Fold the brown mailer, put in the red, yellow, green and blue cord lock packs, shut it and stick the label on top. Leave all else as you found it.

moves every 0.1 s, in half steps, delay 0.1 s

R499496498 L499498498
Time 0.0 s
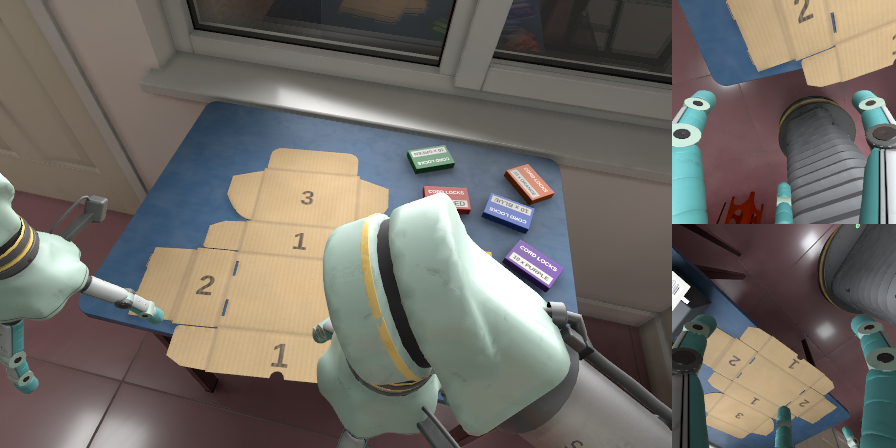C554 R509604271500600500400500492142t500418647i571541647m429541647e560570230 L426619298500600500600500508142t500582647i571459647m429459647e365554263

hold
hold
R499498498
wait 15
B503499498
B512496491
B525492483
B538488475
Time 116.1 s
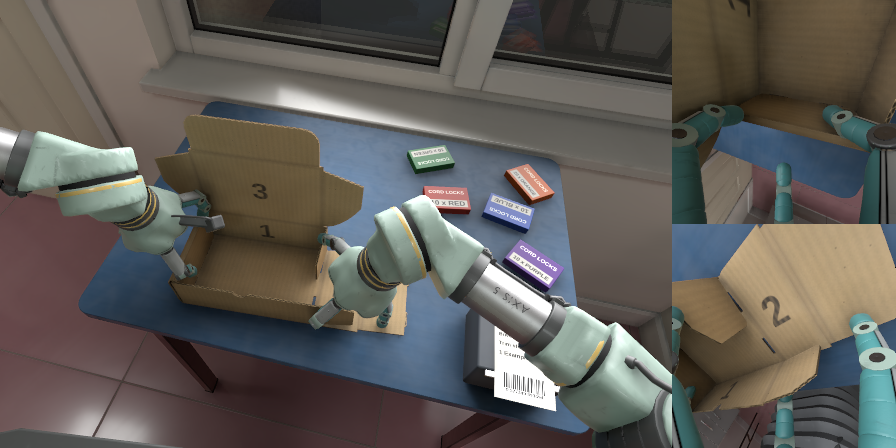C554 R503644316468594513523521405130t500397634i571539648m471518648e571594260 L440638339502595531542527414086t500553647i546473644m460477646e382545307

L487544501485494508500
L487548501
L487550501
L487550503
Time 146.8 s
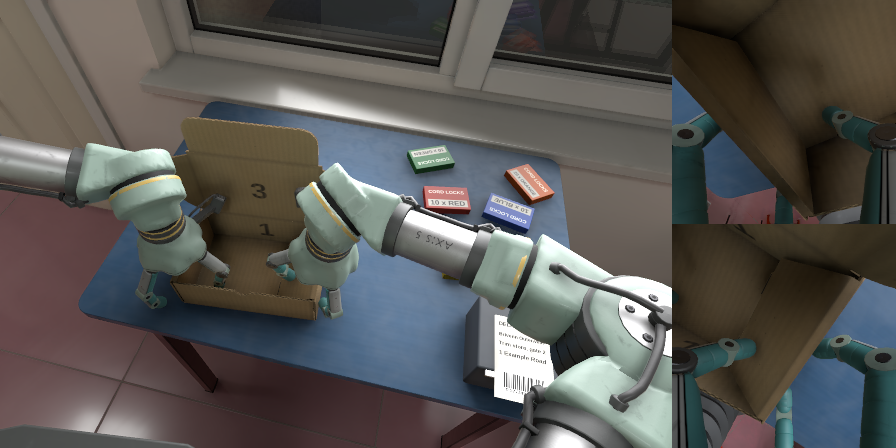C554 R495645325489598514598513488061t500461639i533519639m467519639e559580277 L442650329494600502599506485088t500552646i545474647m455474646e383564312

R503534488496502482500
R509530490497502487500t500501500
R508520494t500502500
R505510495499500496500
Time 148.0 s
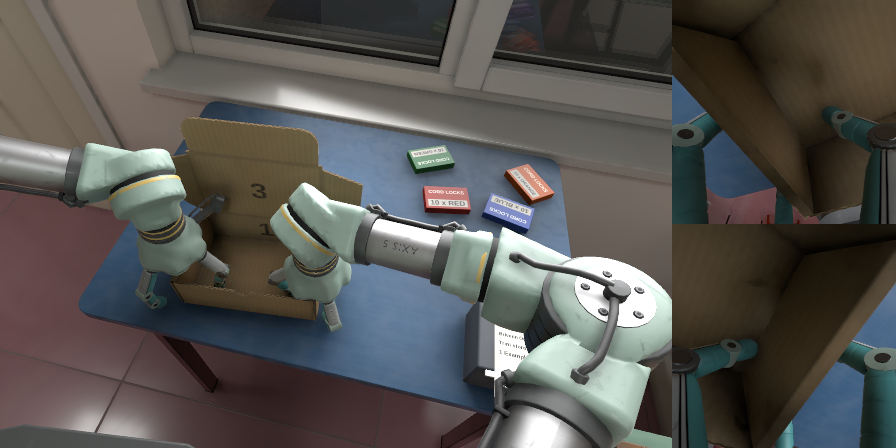C554 R496652323502599512599500486054t500462640i529517636m471517636e554580281 L442650329494600502599506485088t500552647i545474647m455474646e383564312

Rt500499500i493496498m507495498
R501502502t500500501i490494499m510494499
Ri489493499m511493499
Ri489494499m511494499
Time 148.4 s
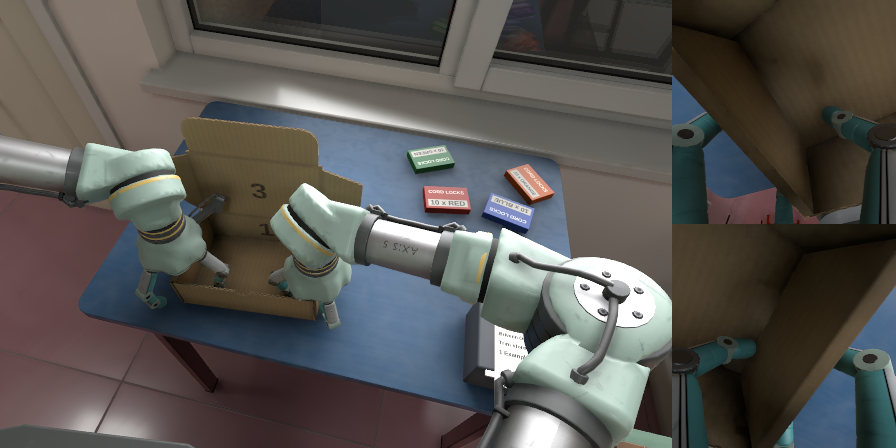C554 R496652323502599512599500486037t500461640i518510633m482510633e554580281 L442650329494600502599506485088t500552647i545474647m455474646e383564312

R500502500t500511494i495497495m505497495
Rt500522489i489493488m511493488
Rt500528484i483489481m517489480 Lt500506502
Rt500524487m516488483
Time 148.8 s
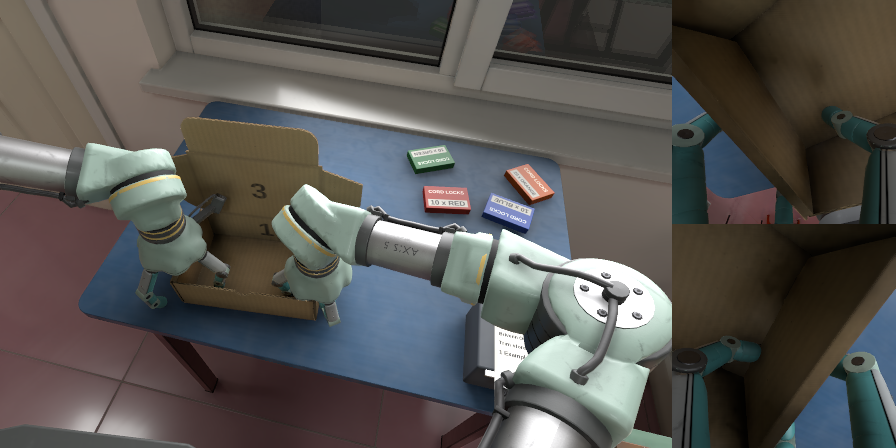C554 R496653323502599512599500486021t500467636i509508628m491508628e555581281 L442650329494600502599506485088t500551647i545474647m455474646e383564312

Rt500520488i484488485m516488485
R494496500500498500500t500517489i479487484m521487484
Rt500513493i480488485m520488485
Ri479487484m521487483
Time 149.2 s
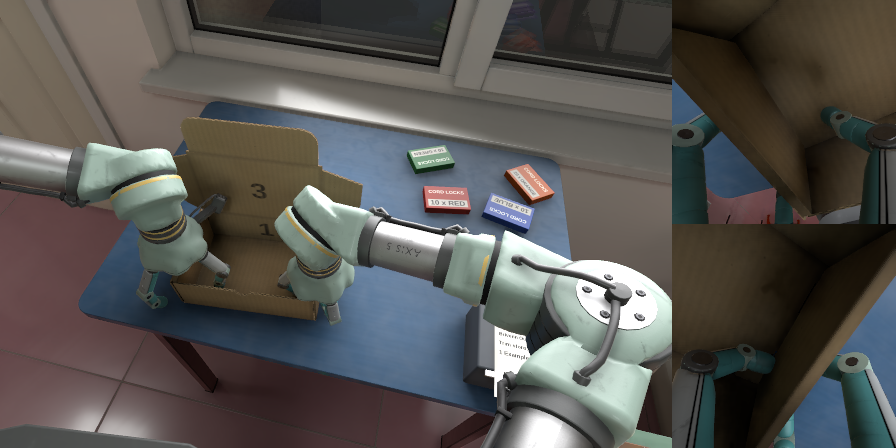C554 R497653323502599512599500486005t500482630i506504628m494504628e555581281 L442650329494600502599506485087t500550647i545474647m455474646e383564312

Rt500515491i478487480m522486480 Lt500508501
Rt500515491i478487480
Rt500514492i479487481m521487481
Rt500511494i481488484m519488484
Rt500509495i484489486m517489486
R498500499500500500500t500507496i486491488m514490488
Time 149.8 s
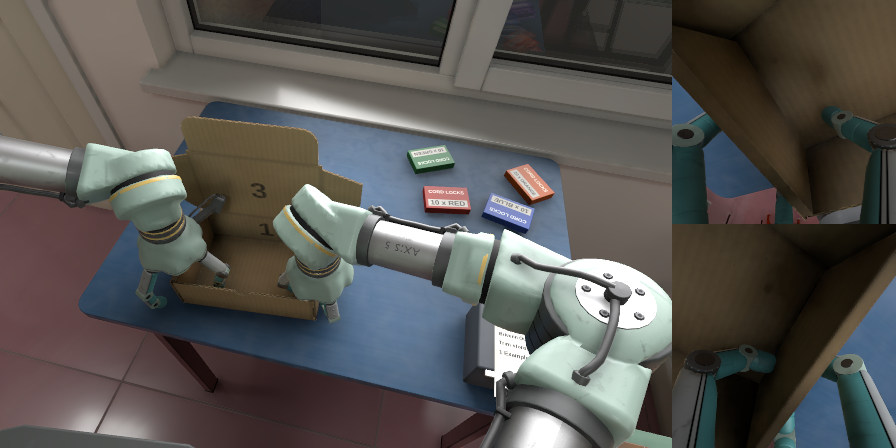C554 R497653323502599512599500486004t500483632i505504632m495504632e555580281 L442650329494600502599506485088t500551646i545474647m455474646e383564312

hold
hold
R498500501i486491488
R500498500
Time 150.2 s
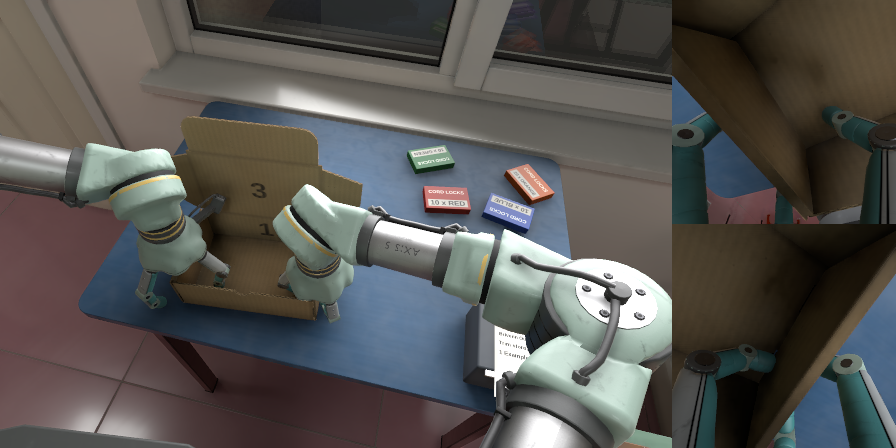C554 R497653323502599512599499486004t500483632i505504632m495504633e555580281 L442650329494600502599506485088t500552646i545474647m455474646e383564312

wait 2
Ri487491488m513491488
Ri488492488m512492488
R496500501t500504498i495496495m505496495
R493500502t500499500i503500500m497500500
R491500502t500498500i504501500m496501500
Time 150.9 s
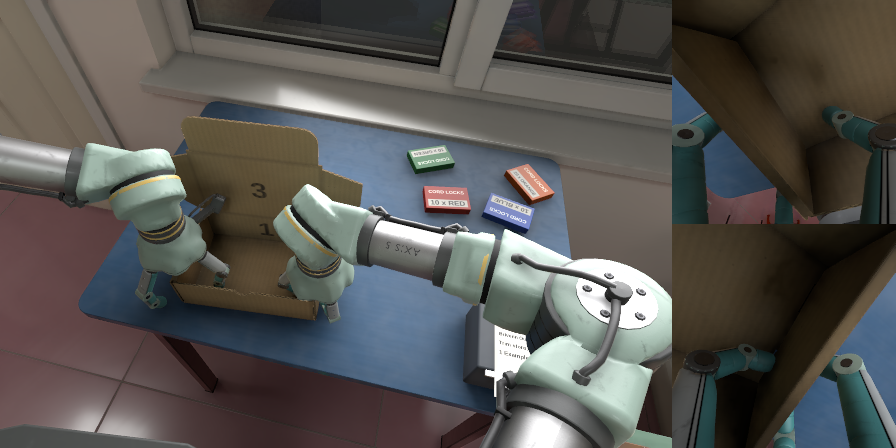C554 R497653323502599512599499486005t500482632i506504632m495504632e555580281 L442650329494600502599506485088t500552646i545474647m455474646e383564312

Rt500497500i506501500m495501500
Rt500496500i506501500m495501500 Lt500507502
Rt500492500i513506500m487505500
Rt500487502i521511500m478511499
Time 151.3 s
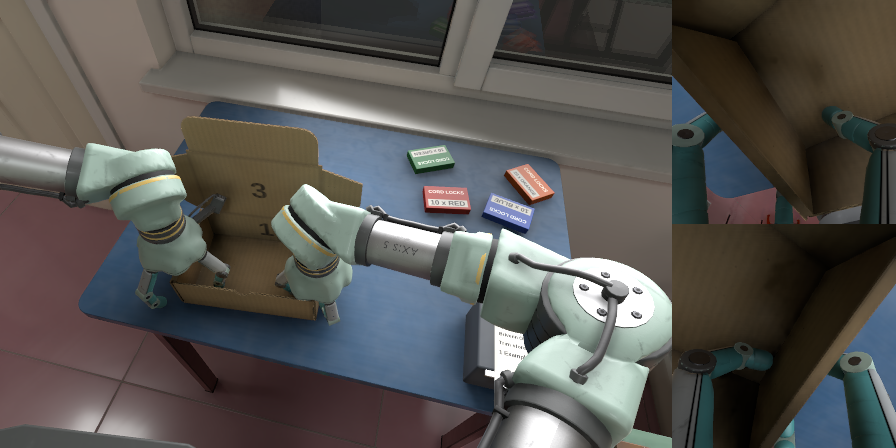C554 R497653323502599512599500486015t500478633i511507632m490507633e554580281 L442650329494600502599506485088t500551646i545474647m455474646e383564312

Rt500486507i527515504m472515503 Lt500507502
Ri515509505m483510505
Rt500496502i505503504m494503504
Rt500501498m502499502
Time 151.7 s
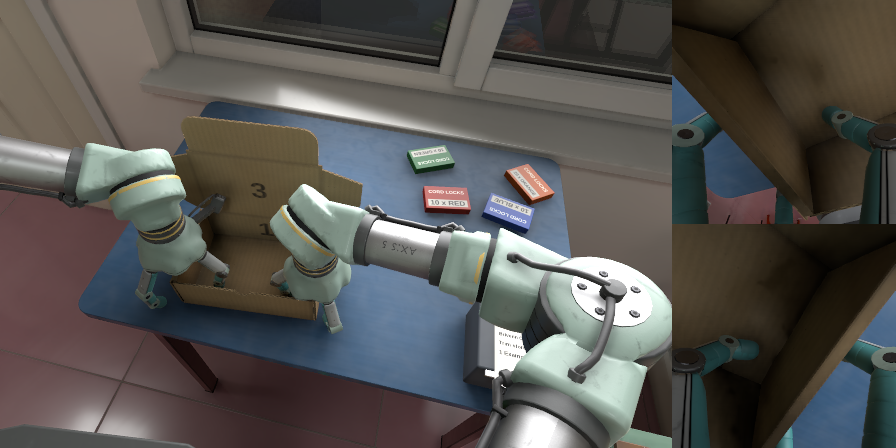C554 R496653323502599512599500486062t500463639i535520637m465520637e554580281 L442650329494600502599506485088t500552647i545474647m455474646e383564312

Ri497499501
R500498500i498499500m502499500
R502494501t500499500m502500500
R504488499t500499501
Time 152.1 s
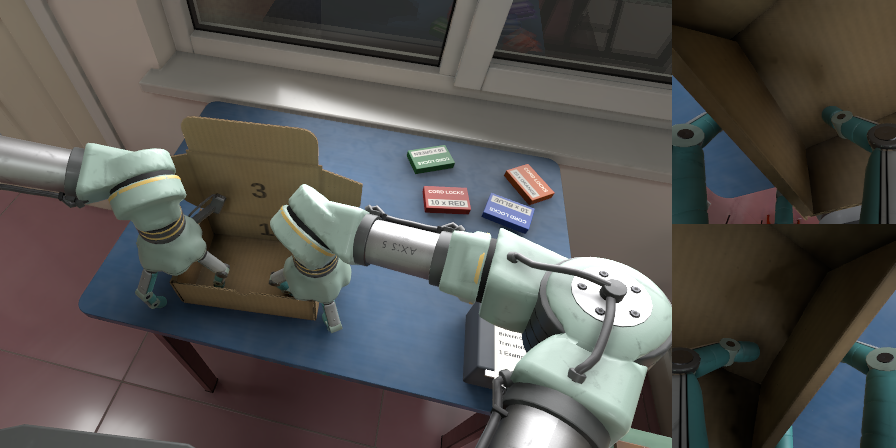C554 R496653323502599512599500486057t500465637i532518637m467518637e554580281 L442650329494600502599506485088t500551647i545474647m455474646e383564312

R506480500
R509474498
R509468498
R509472498
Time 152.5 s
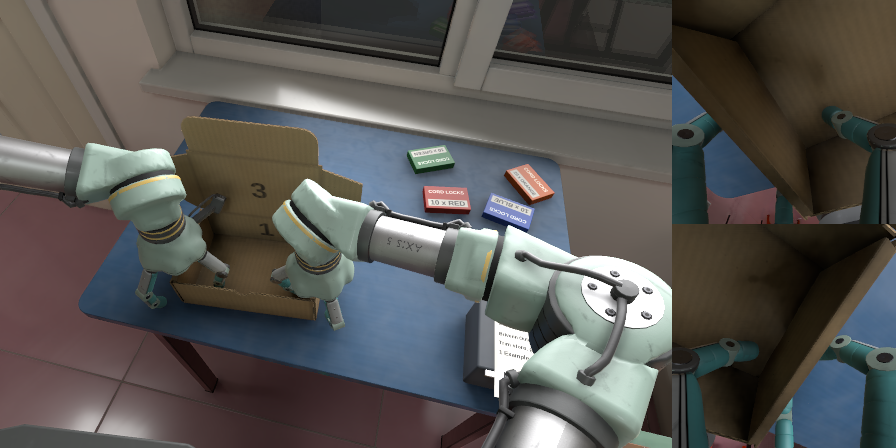C554 R497650323502599512599500486057t500464638i532518637m468518637e555579281 L442650329494600502599506485088t500551647i545474647m455474646e383564312

hold
hold
hold
R502496501501498498500i500500501m500500501
R514486502505490491500t500491509i507504509m492504509
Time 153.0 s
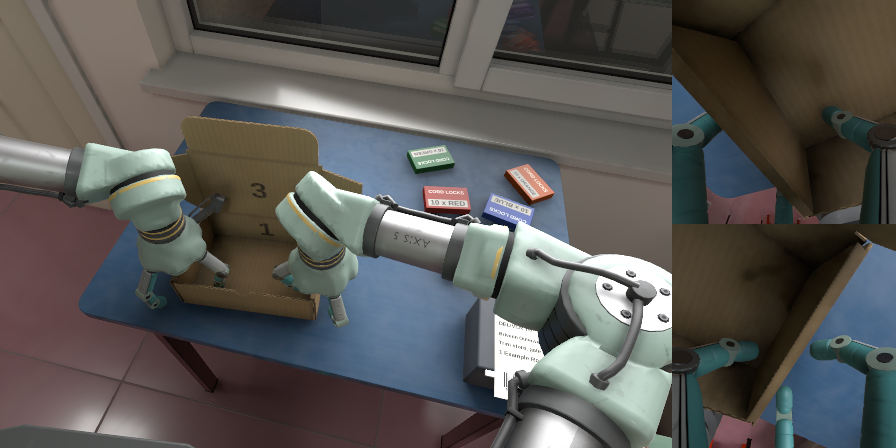C554 R498647323502599512599500486057t500464638i532518637m469518637e556577280 L442650329494600502599506485088t500551647i545474647m455474646e383564312

R524472502507478481500t500484509i514508509m486508509
R523466508513462468500i512507507
R511466513520448458500
R503470519524440457500
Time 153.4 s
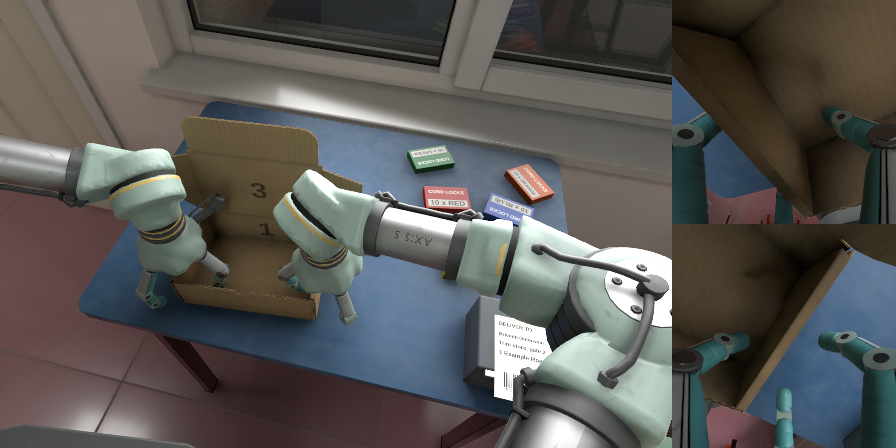C554 R502643323511598517599489499086t500449647i544525646m456526646e555570281 L442650329494600502599506485088t500551647i545474647m455474646e383564312

R501474519529436460500t500499500
R502476517530434467500
R503480513527436470500
R500484515516438478500
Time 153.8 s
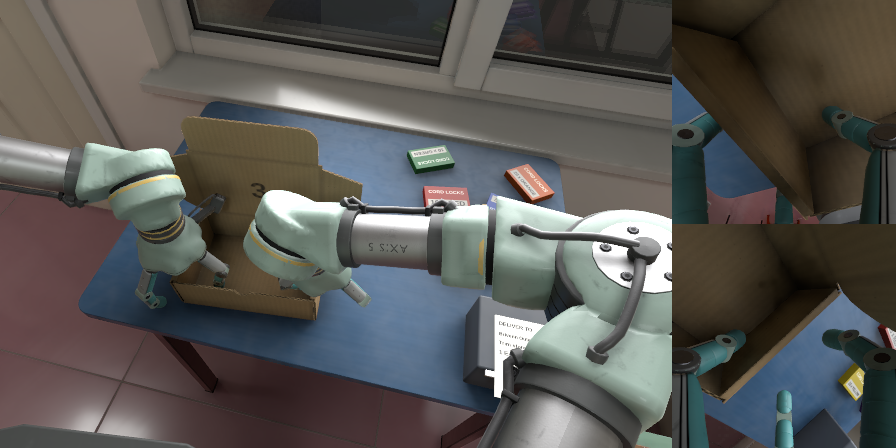C554 R502639326521591535592469525088t500448647i545526647m455526646e552565282 L442650329494600502599506485088t500552647i545474647m455474646e383564312

R496490515505444483500
R493494517497450487500
R494498515492458490500
R496502514487468494500 Lt500507501
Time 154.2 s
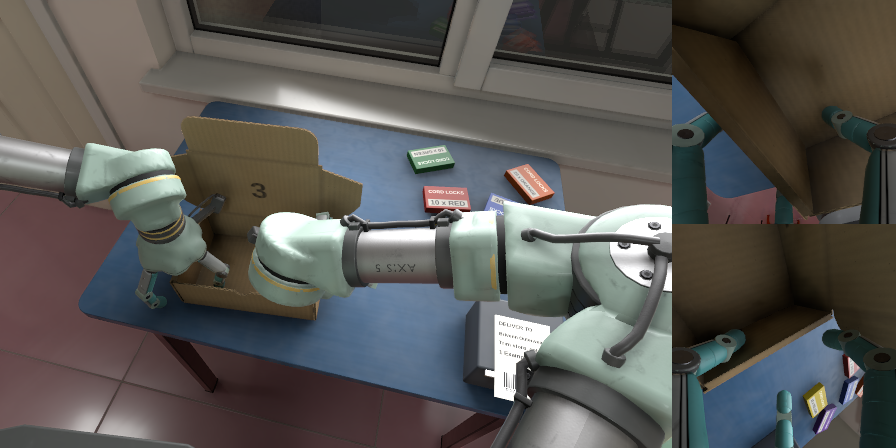C554 R502637329518586548575457550089t500447647i545526647m455526646e553561280 L442650329494600502599506485088t500551647i545474647m455474646e383564312

R499506510482480499500
R502508507479488502500 Lt500506501
R503508505481494503500
R503508503483494502500
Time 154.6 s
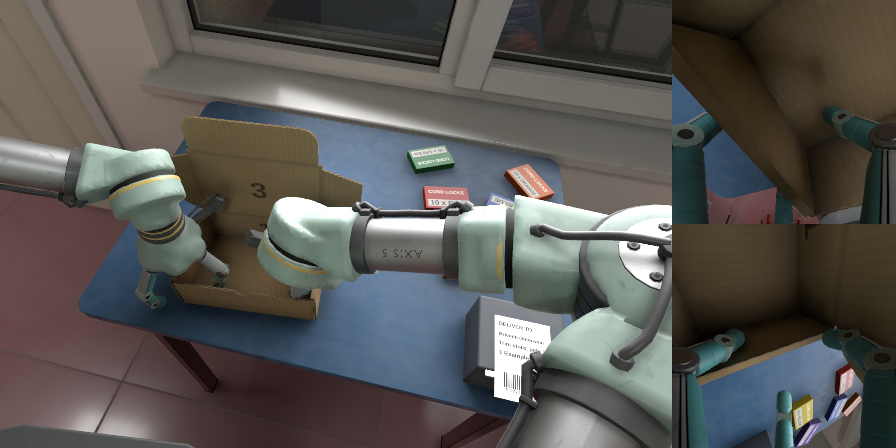C554 R501638331513590543566460564089t500447647i545526647m455526646e554561279 L442650329494600502599506485089t500552646i545474647m455474646e383564312

R503510503485496500500t500502500
R506512502485496500500
R506514502484496500500 Lt500505502
R508516500481496501500i498498500
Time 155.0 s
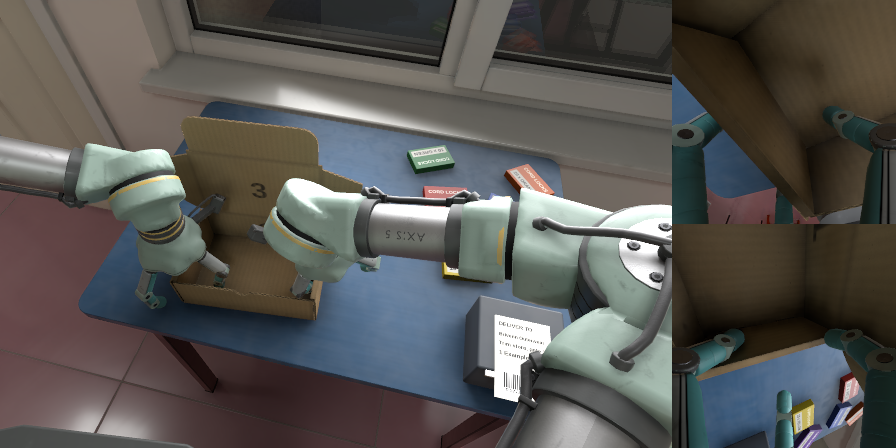C554 R501638331511593536564466569091t500446647i547528646m455526646e554561280 L442650329494600502599506485089t500552646i545474647m455474646e383564312

R510518503481496501500t500503500i497497501
R510522501479496501500t500502500m502499500 L495534495500500516500
R510524501480498499500t500506500i494494502m506496500 Lt500504502
Rt500509499i491492501m510494499
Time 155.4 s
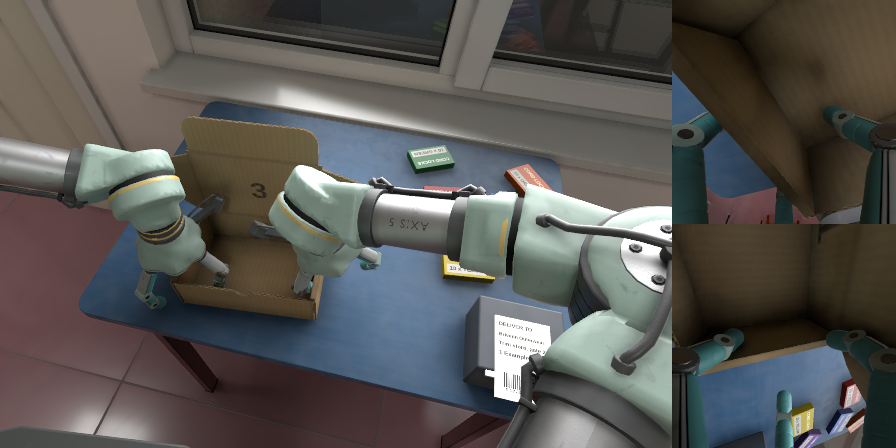C554 R501638332508594532563470572091t500446647i547529645m455526646e554561279 L442650329494600503599506485089t500552646i545474647m455474646e383564312

Rt500508499i491493501
Rt500506500i494494502m502499500
Rt500504500i496495502m498502501
Rt500503500i497495502m496503501
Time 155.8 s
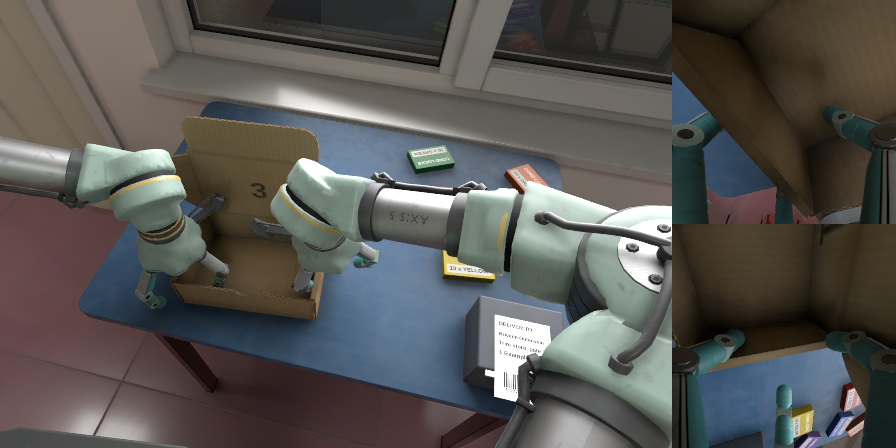C554 R501638332507595530562472573083t500447647i545529644m464521646e553561280 L442650329494600502599507485089t500552646i545474647m455474646e383564312

Rt500503500i498496502m496502500 Lt500504502
R509520496493506496500t500502500i499496502m496502500
R506512491503512497500i499497502 Lt500504502
R504500486516522496500t500502500m498501500
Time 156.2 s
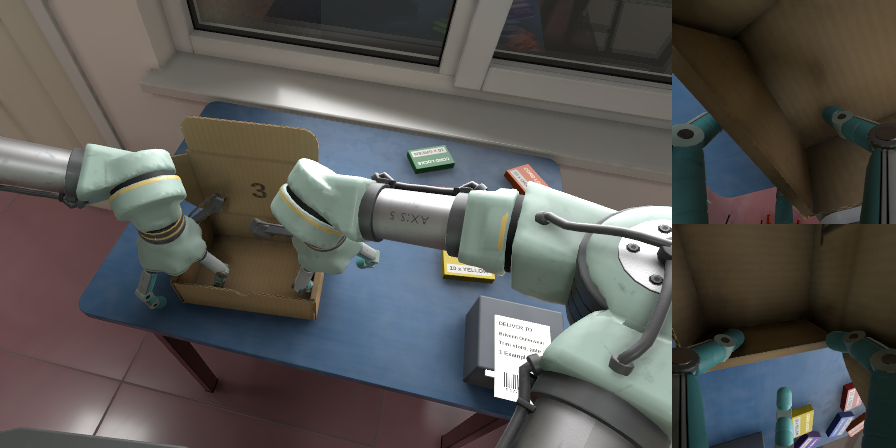C554 R501638332508595530562472573088t500446647i546529644m459524646e553561280 L442650329494600502599507485088t500552646i545474647m455474646e383564312

R498484483528532497500t500501500 Lt500504502
R493462479523538498500i497498501m499501500
R489436478507538504500t500501500m497502500
R489426478490532508500
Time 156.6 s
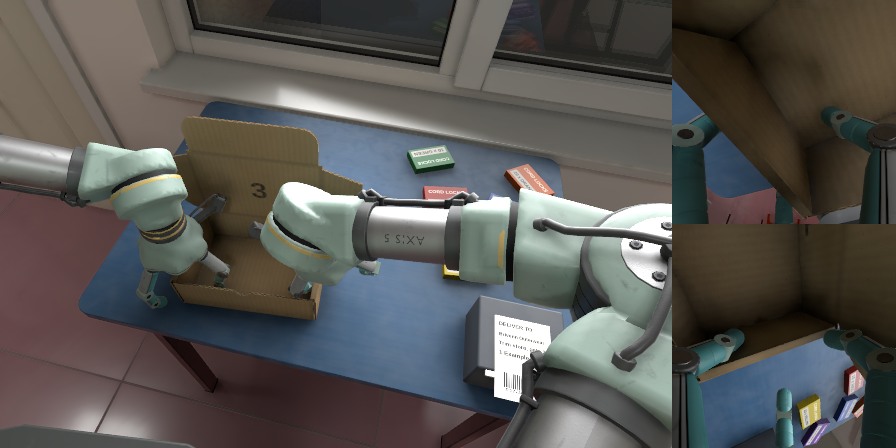C554 R501636330514591540573463557087t500447647i546526646m457525646e553558280 L442650329494600502599507485087t500550647i545474647m455474646e383564312

R492434483481524509500m498501500 Lt500506502
R495454488483516508500
Lt500506502
hold
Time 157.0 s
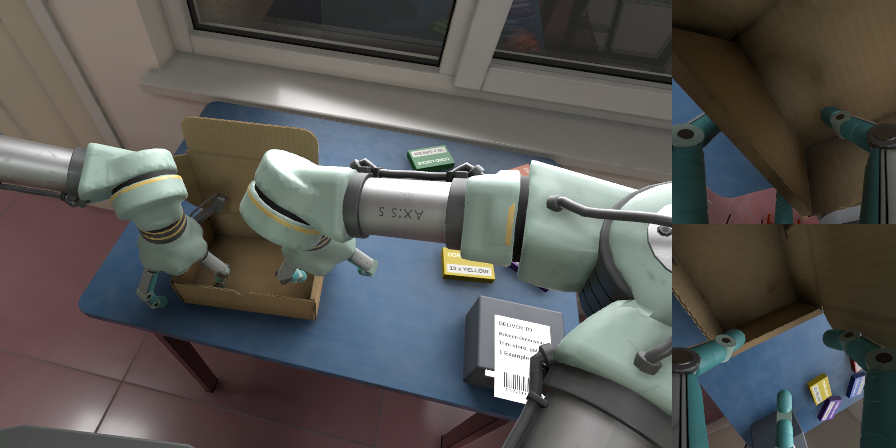C554 R500627327515594532581470550089t500447647i546526646m455526646e552554279 L442650329494600502599507485087t500551647i545474647m455474646e383564312

Lt500507502
hold
Lt500507501
R502498501500502500500 L491534494
R511496499496516505500 L491524494
R524494496491534510500 L493512494500498515500
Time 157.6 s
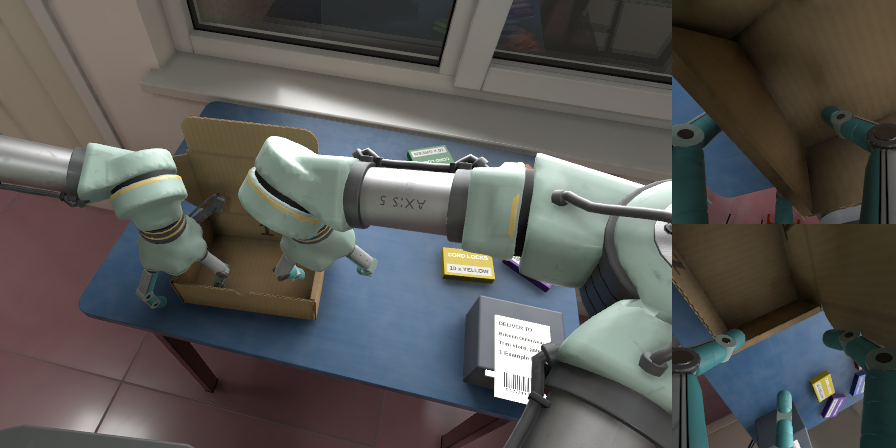C554 R500625326515594530583472549089t500447647i546526646m455526646e552553278 L442650329494600502599507485088t500551646i545474647m455474646e383564312

R543490493485562519500 L495498495
R559486489481584526500 L498484493
R572484486477602531500 L498468493501498511500
R579482482477612533500 L500452494
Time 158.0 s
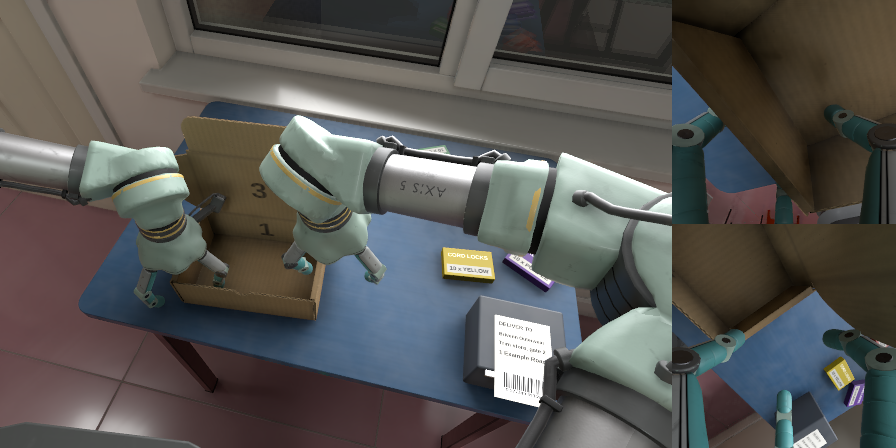C554 R507624326513598517597484520089t500447647i546526646m455526646e557555275 L441649329490599501598510486091t500556648i545474647m455474646e385562312

R582484481480618530500 L498432493502498501500t500497500
R580488478485622523500 L498420493499498496500t500496499
R580494478492624514500 L492410492498496491500t500496499
R581500476496626507500 L488406492499494489500
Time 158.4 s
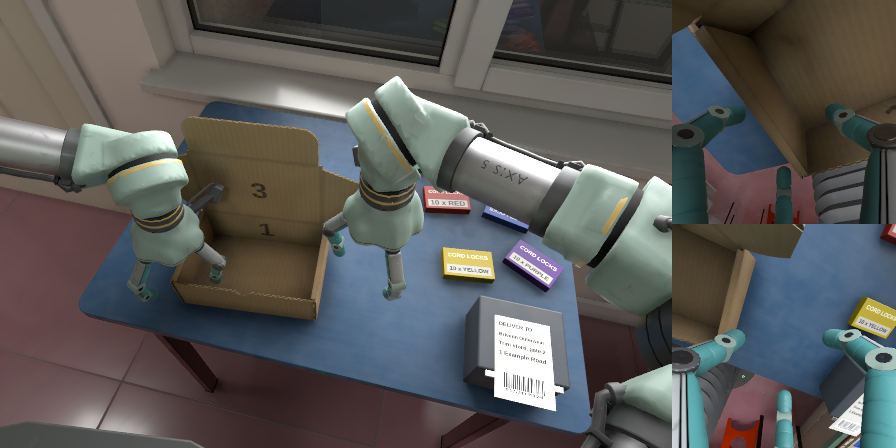C554 R518622323503600502594498466089t500447647i546526646m455526646e563558269 L441641328489599502598511487090t500555647i545474647m455474646e384556311

R581502476499626504500 L474416491499484489500
R582504474500626500500 L461428491501474490500
R582504474500626500500 L453446491501466490500
R581504476501626498500 L452458493500466492500
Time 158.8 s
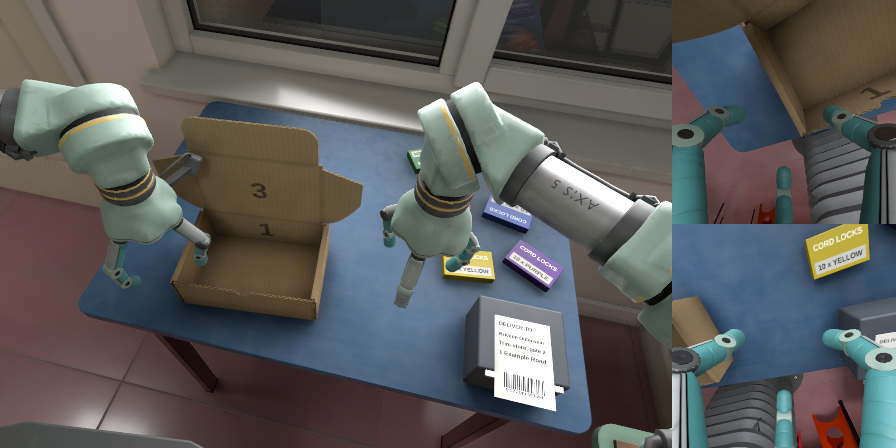C554 R531623319499600500550500414089t500447647i546526646m455526646e571562261 L439628327494600501600506494089t500553647i545474647m455474646e376549308

R581504476500626500500 L460472493500472494500
R581504476500622500500 L471480494499480496500
R575502477500612500500 L483488495499488498500
R563502480498598499500
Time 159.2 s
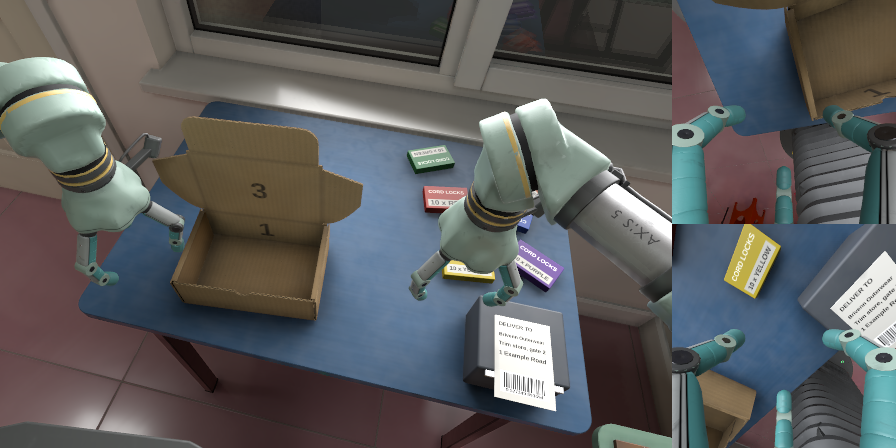C554 R544624316499600500484500401089t500447647i546526646m455526646e576566252 L432622326498600501599502510089t500553647i545474647m455474646e368547305

R548500484499574498500
R532500490498554499500 L498498499
R519498493501530498500
hold
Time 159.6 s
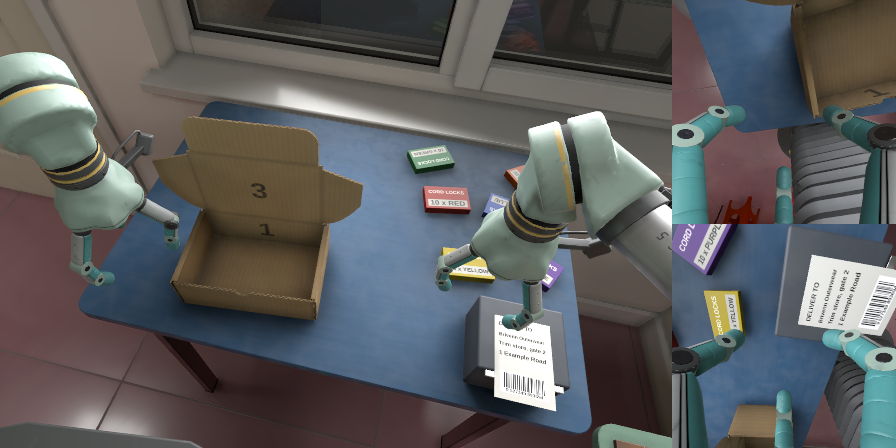C554 R554624313500600500441500420089t500447647i546526646m455526646e579568247 L431621326499600500599501513089t500553647i545474647m455474646e366547305

hold
hold
R498496499500500500500
hold
hold
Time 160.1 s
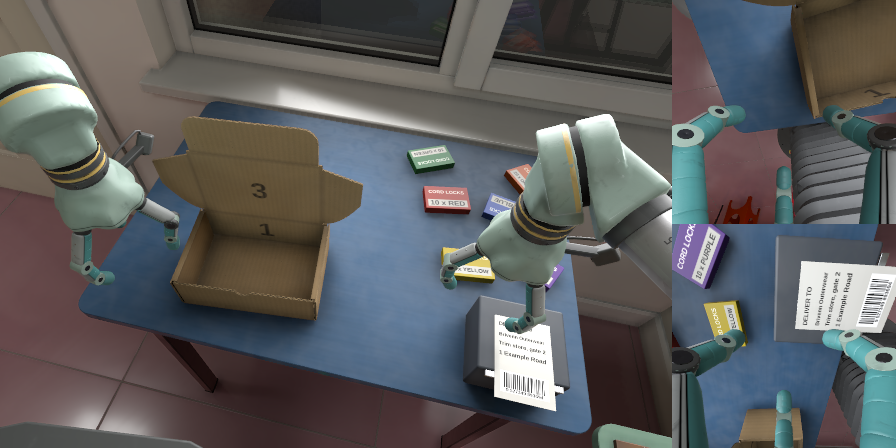C554 R555624313500600500436500424089t500447647i546526646m455526646e580569246 L431621326499600500599501513089t500553647i545474647m455474646e366547305

hold
R497498497
hold
L495498496
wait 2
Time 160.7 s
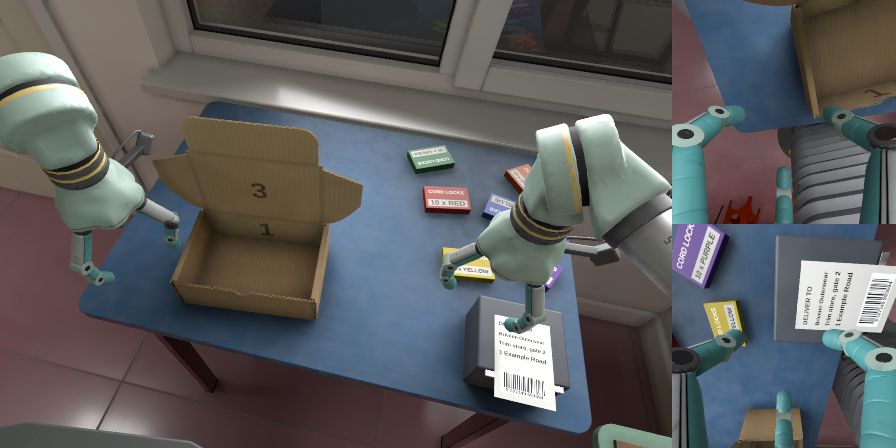C554 R555625313500600500436500424089t500447647i546526646m455526646e579569247 L431622326499600500599501513089t500553647i545474647m455474646e366547305

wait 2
Rt500499501i501501501m498501501
Rt500492502i507504502m492504502
Rt500483502i516510502m483509502
Rt500478500i521512500m479512500
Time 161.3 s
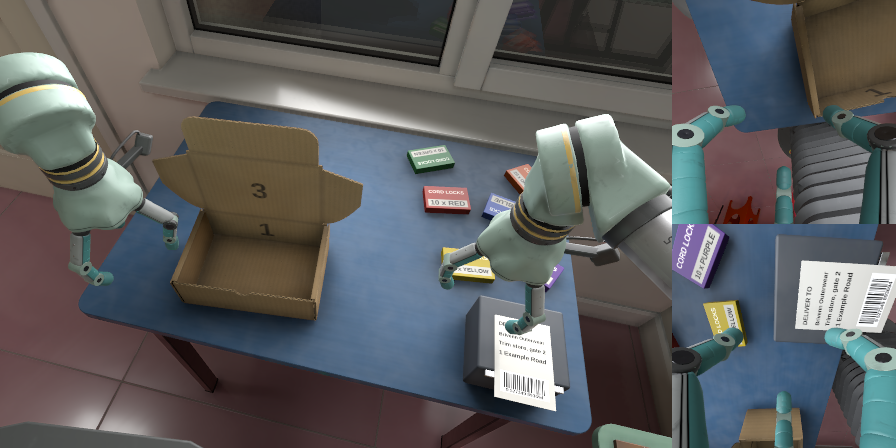C554 R555625313500600500436500424106t500439649i553530648m447530648e579569247 L431622326499600500599501513089t500553647i545474647m455474646e366547305

Rt500481498i518511498m482511498
Rt500487498
Rt500492499
Rt500497500
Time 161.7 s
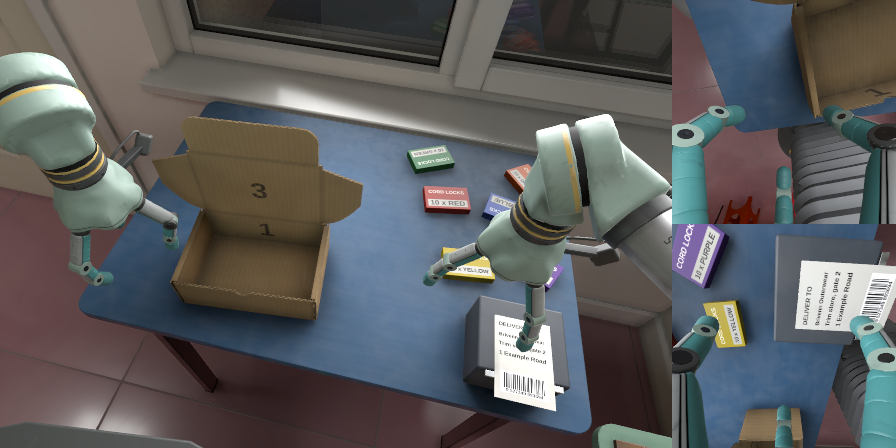C554 R555625313500600500436500424142t500419647i570541647m430541647e579569247 L431622326499600500599501513089t500553647i545474647m455474646e366547305

Ri501500500
Rt500501500 Lt500501500i501500500m498499501
Lt500508502i508496502m492496502
Lt500518502i517491502m484491502
Lt500522501i522487500m479488500
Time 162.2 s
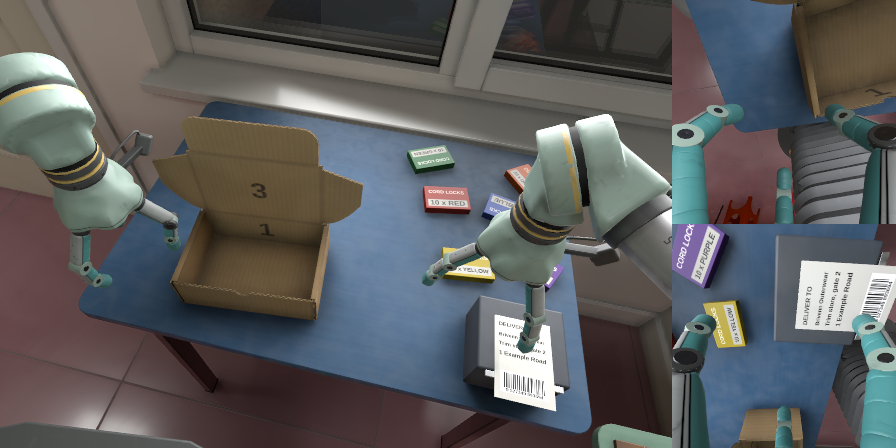C554 R555625313500600500436500424142t500418647i571541647m429541647e579569247 L431622326499600500599501513107t500562649i553469649m447469648e366547305

Lt500519499i518490498m482490498
Lt500513498
Lt500507498
hold
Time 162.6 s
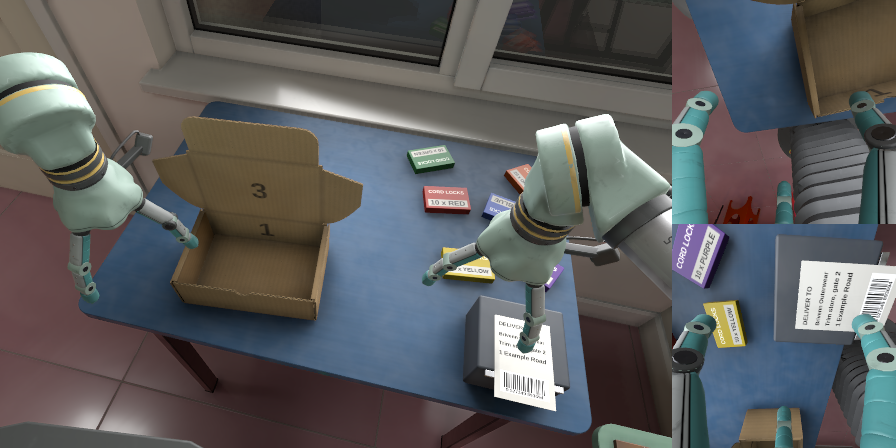C554 R555625313500600500436500424142t500418647i571541647m429541647e579569247 L431622326499600500599501513142t500581647i570460647m430460647e366547305

Lt500500499
B501498504
B504491516
B509480533
